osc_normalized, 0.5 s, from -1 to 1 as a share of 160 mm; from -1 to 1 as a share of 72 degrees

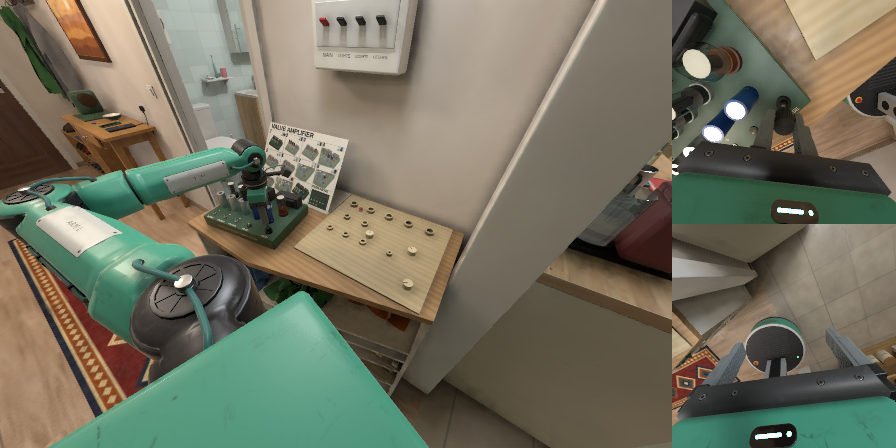R 551 -186 250, 0 0 -100, 0 -100 0, 110. L 276 660 117, 0 1 -100, -43 -90 -1, 24. Base. Head 52 40. Camera 106 69 567, 47 60 -64, 79 -62 0

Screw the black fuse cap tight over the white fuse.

[0.000, 0.000, 0.000, 0.000, 0.000, 0.000, -1.00, 0.005, 0.005, -0.164, 0.000, 0.000, 0.000, 1.00, 0.000, 0.000, 0.000, 0.000, 0.000]
